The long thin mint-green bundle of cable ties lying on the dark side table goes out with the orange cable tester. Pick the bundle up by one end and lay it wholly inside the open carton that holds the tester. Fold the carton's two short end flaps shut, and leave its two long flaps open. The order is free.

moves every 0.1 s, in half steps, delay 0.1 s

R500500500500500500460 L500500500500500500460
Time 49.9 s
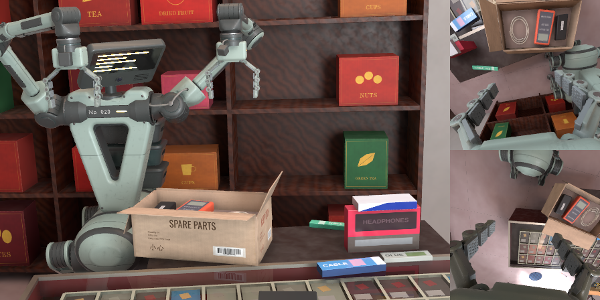C513 R394564675500600500599500490116e327519725 L503566702500600500400500510116e518525783

R501510497504502499460 L513510499500496500460
R505528492508506499460 L530526499500488500460
R510546486512508498500 L550544496500480500460
R511556485514510497460 L565556497500476500460
R513566482518514495460 L574562498500472500467e516524509
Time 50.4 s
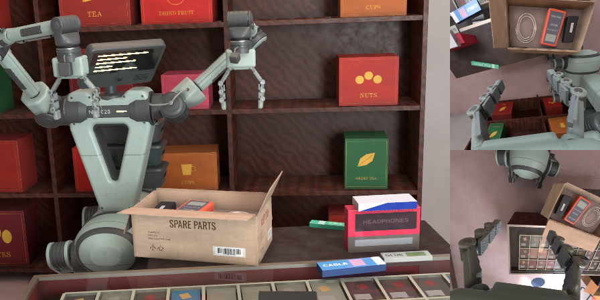C513 R395571673502600507599499485092e328522721 L511573702500600500400500499086e521527784

R514574480519516495460e514538463 L580568497500468500500e514520508
R512580476521516494470e515544460 L582570497499468498500e514520503
R515580477521516494500e514550458 L582570497499468498500e515520499
R515582477521516494500e516554458 L584570496501468497500e514518492
R515582477522516496500 L584570496501468497500e515518488
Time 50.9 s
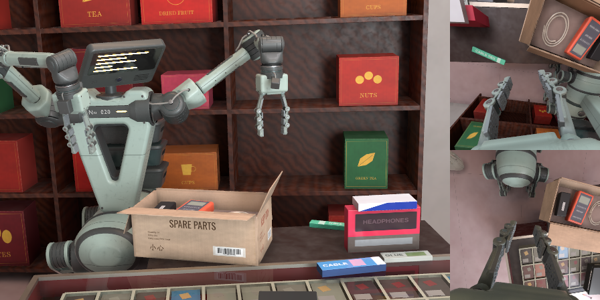C513 R399592667509596525596499471040e331533711 L533592701499600500405499470060e525534786

R515580477522516496500 L584572496499468498500e516520485
R515580477519514495500 L584572496499468498500e516520481
R517580478519514495500 L584570496499468498500
R519582482519516495500 L584570496499468498500
R520582486519516495500 L584572496499466498500
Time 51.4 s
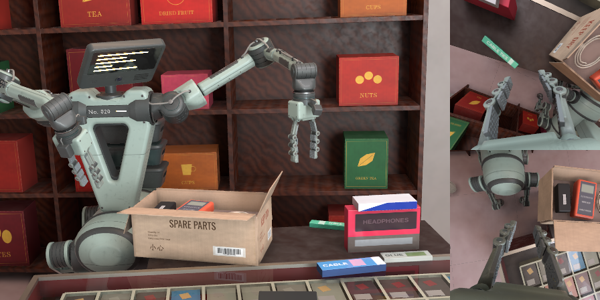C513 R404614661518588543590502457040e337550700 L556611699499600500418499443060e530540781

R524580489519516495500 L584572496501468497500
R526576495521516494500 L586572495501468497500
R528572500521516494500 L583572494499466498500
R526562505518514495500 L583570492499468498500
R524552508516512496500 L583570494499468498500
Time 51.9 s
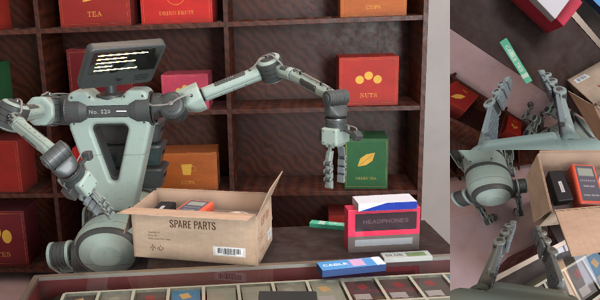C513 R410635659530577556583508445040e344571694 L579631698499600500440500420060e536553771

R520540507514510497500e520536497 L574564493499470498500
R517530506510508498500 L564556495499474498500
R510516505506506498500 L552546495499480498500
R503506503 L539534496499484498500
L525518497499490498500
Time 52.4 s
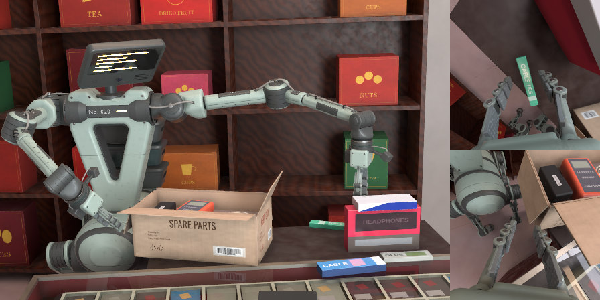C513 R415643661536570561579511440040e348581693 L596647697499600500460500408060e540573760

R500500500 L510506498
L502500499
hold
hold
L502514499
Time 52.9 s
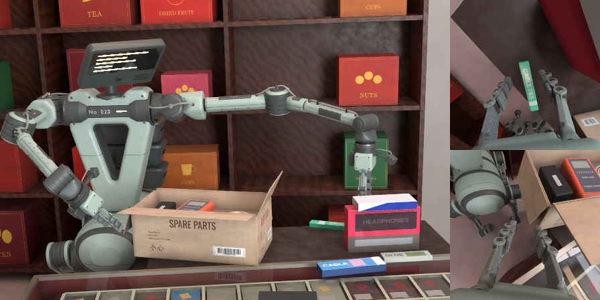C513 R415644661536570561579511440040e348581693 L598648697500600500463500407060e541578759

L500536500
L499554498
L500558500501498497500
L502552499
L499542498
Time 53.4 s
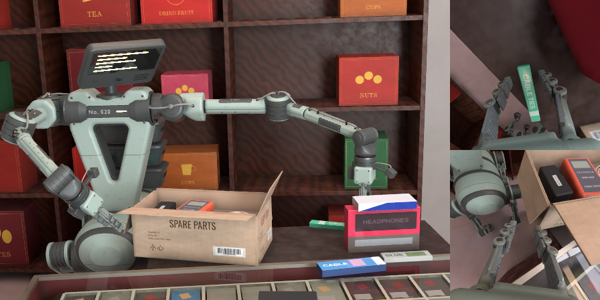C513 R415644661536571561579511440040e348581693 L598660697500600501463501407060e540582757

L499526498
hold
hold
L500498500500500500462
L500500500
hold
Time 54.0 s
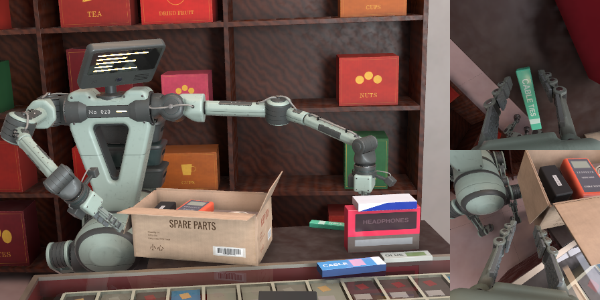C513 R415644661536571561579511440040e348581693 L598664696501600501464501407060e540586757

hold
hold
hold
hold
hold
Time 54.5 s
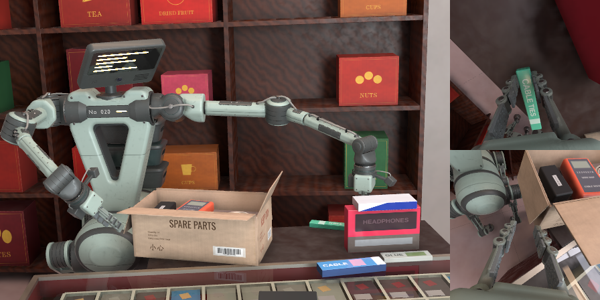C513 R415644661536571561579511440040e348581693 L598664696501600500464501407029e540586757

hold
L492488501498500501504
L477470500
L456454504
L438448506e487382518
L424448509501498502500e481388522
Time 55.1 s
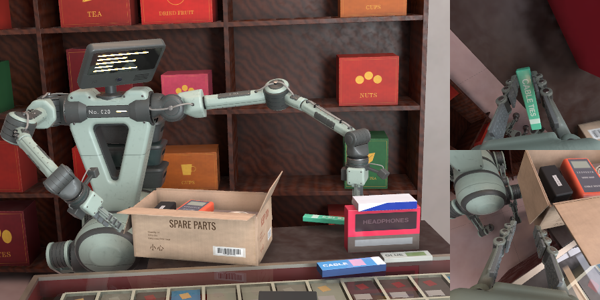C513 R415644661536570561579511440040e348581693 L591657697501600500464500407029e540573759

L414448511
L408450511501498502500
L405450510501498502500
L407450510501498502500
L408450505501498502500e466436524
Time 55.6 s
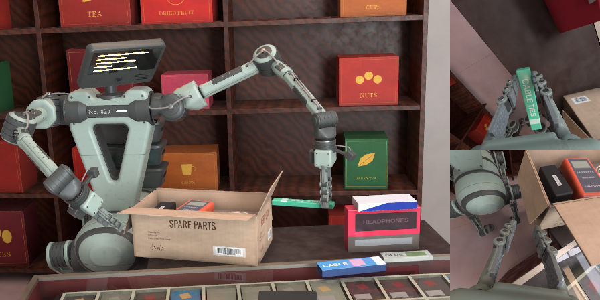C513 R415644661536570561579511440040e348581693 L567644700502600500466500406029e533546767

L407450503501498504500e466442517
L406450499
L406450495501498502500
L405452491
L404454485501498502500
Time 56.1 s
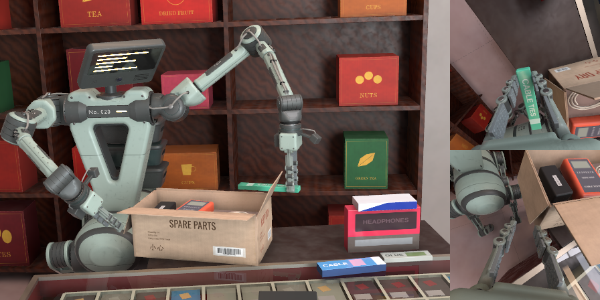C513 R415644661536570561579511440040e348581693 L542631701501600500468501405029e524530773

L406456478499498503500e488486509
L407462469499498503500e495494498
L408472460499498503500e498498477
L408482449501498502500e511512462
L411490442498498501500e512514446
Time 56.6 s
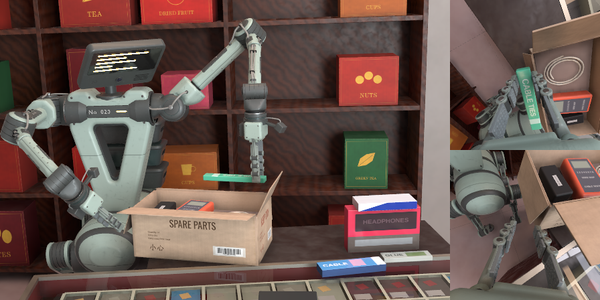C513 R415644661536571561579511440040e348581693 L516621693501600501470501405029e519524771

L416498438498498501500e498504432
L420502436499498503500e486496424
L430506439499498503500e483498427
L439508446e494514438
L453506456496498501500e501520452
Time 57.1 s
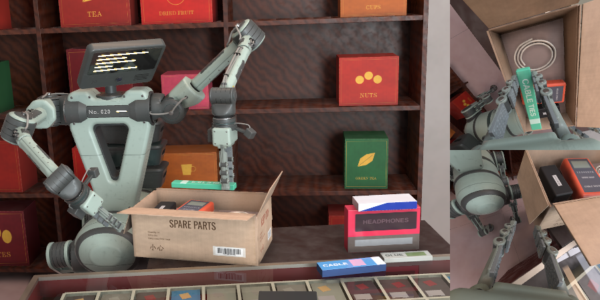C513 R415644661536571561579511440040e348581693 L495622678501600502472502404029e517525752

L468504465
L481500477
L492500490
L499500496
hold
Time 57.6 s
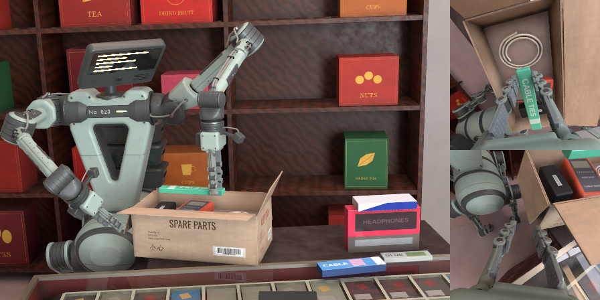C513 R415644661536571561579511440040e348581693 L488623672501600500473500404029e516527744

hold
R504506505 L502510499
R509518514 L502526499
R512526521 L500538500
R512526521 L500540500501500502500
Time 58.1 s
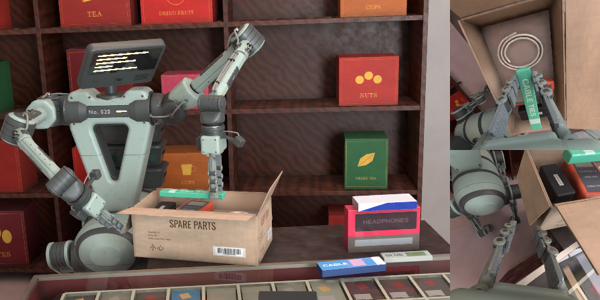C513 R416646663536571561579511440040e347581693 L489627671501600500473500404029e516528743

R512524519 L501534502
R511520517501500502500 L502526499
R509514512 L500516500
L500506500
hold
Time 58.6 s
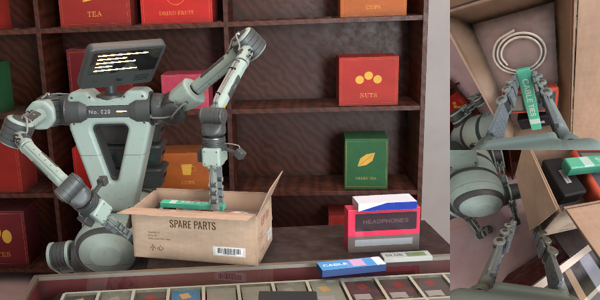C513 R419651667536571561579512440040e346583693 L489634671500600500473500404029e517530739

L500500500
L500500500502500499516
hold
L500500500500500500500
hold
hold
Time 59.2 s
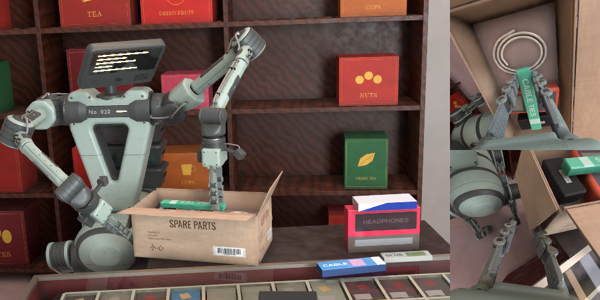C513 R419651667536571561579512440040e346583693 L489634671500600501473501404029e517530739

hold
hold
L502484499
L506462498
L519442495
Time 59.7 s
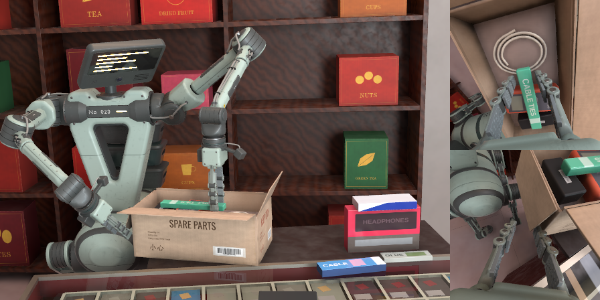C513 R419651667536571561579512440040e346583693 L489633671500600501473501404046e517530740

L537432490
R489496506 L558432484e506496528
R471490513499500498500 L576438480e508500521
R461482517 L587444476
R460476517 L591448474
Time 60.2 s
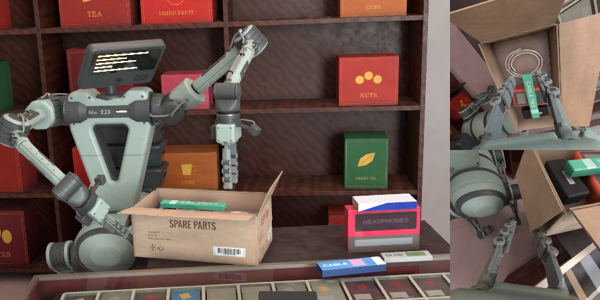C513 R416650669536571561579511440040e342581694 L501615668500600501473501404046e519529747

R465464515 L593460475
R468452512e465458509 L593470475
R479444508 L591482476499500498500
R489440504 L587494476
R503438501 L571516479
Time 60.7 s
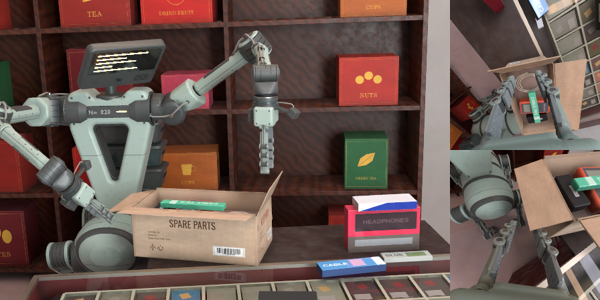C513 R407640672536571560579511440040e330572696 L526605661499600501473500404046e522534745

R514440497 L548538486e505518479
R526444495 L519548495e505512490
R533450492 L493550503
R541456491 L465538509
R550464490 L446516514
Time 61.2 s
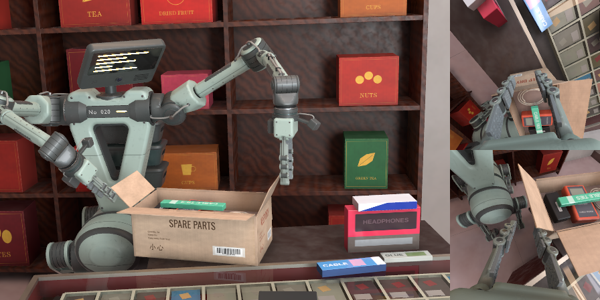C513 R412624671536571561579511440040e334565696 L536614658500600501473501404046e524539741

R555476492496500501500 L434502517
R558486495491498504500 L432500517
R561498498485498506500e553478505 L436508518
R560510501481498507500 L440518516
R555520503479498508500 L448526515e492488501
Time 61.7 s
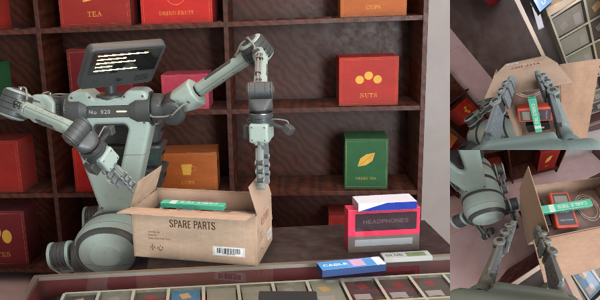C513 R427618669533575557580510440040e348562696 L519617663501600500473500404046e523535745

R547528506479498508500 L457532512
R532530505481498507500 L471534509
R519528504487498505500 L482536505
R509522501493500503500 L490530502
R504518500 L494520502
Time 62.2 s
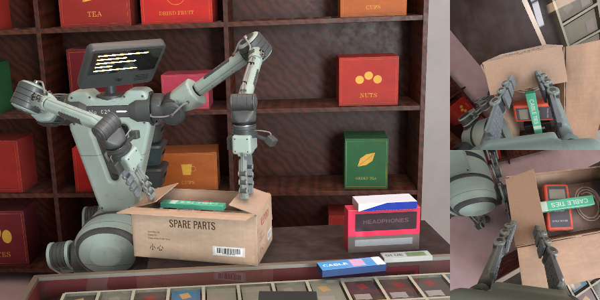C513 R437625670526586544580506441040e357559697 L509626666501600500473501404046e522534744

R503514501 L498514501
R501512502 L500512500
R500508500 L500510500
hold
hold
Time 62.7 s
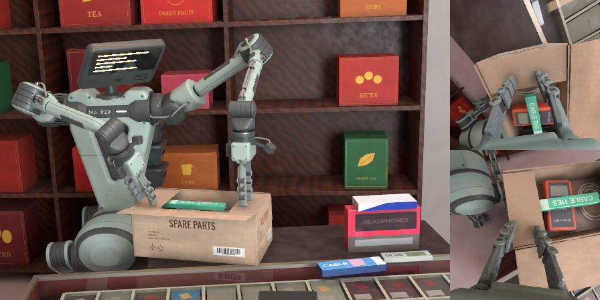C513 R438628671526587543580505441040e357560697 L509630666500600500473500404046e523536743

R498498501500500500540 L500498500500500500540
R496478500500500500540 L499480503500500500540
R492452497500500500540 L498456505500500500540
R484430491500500500540 L498434511500500500540
R475420484500500500540e492462512 L496424519500500500540
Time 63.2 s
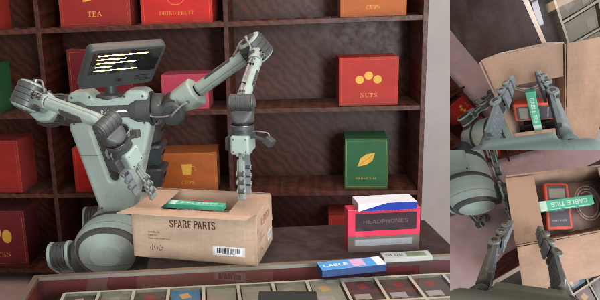C513 R437622670526587543580505441058e356558698 L508623667500600500473500404047e522534745

R462416478500500500540e487462511 L494418528502500499540
R451418472500500500538e485468510 L491416538502500499540
R448428470 L490424540500500500540
R451438474 L491434538500500500528e491478544
R460452479 L492448531e489480532
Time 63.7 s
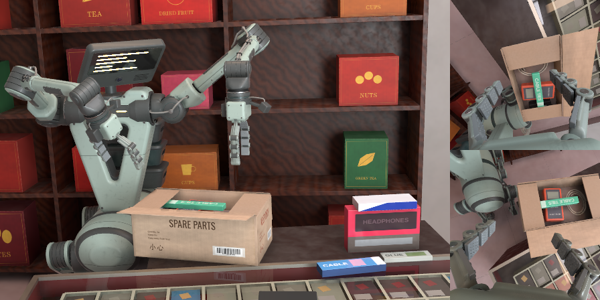C513 R425600663526587543580505440116e353549700 L506602676500600499473499404108e521528758

R470464484 L494462524e491488523
R484482491 L499482513
L500494504
R499500498
R502500499
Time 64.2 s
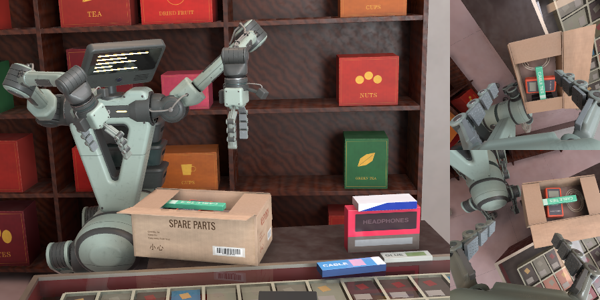C513 R419594660526587543580505441116e351547701 L505595680500600500473500404116e520525764

hold
hold
hold
hold
hold
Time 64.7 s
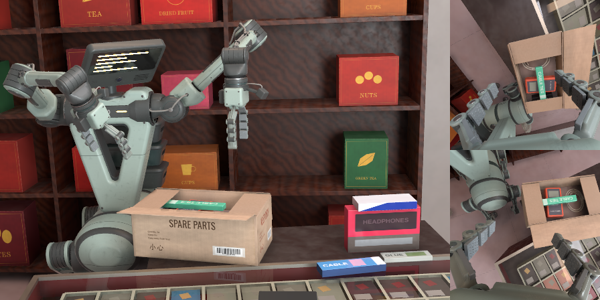C513 R420593660526587543580505441116e352547701 L505595680500600500473500404116e520525763

hold
hold
hold
hold
hold
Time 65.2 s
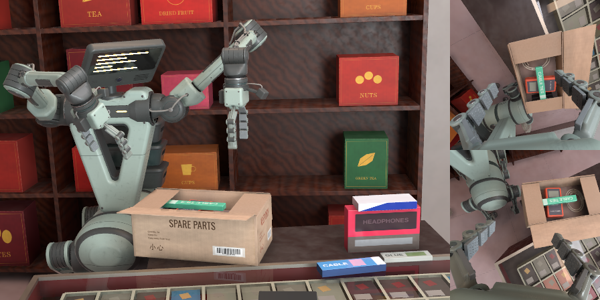C513 R420594660526587543580505441116e352547701 L505595680500600500473500404116e520525763

done
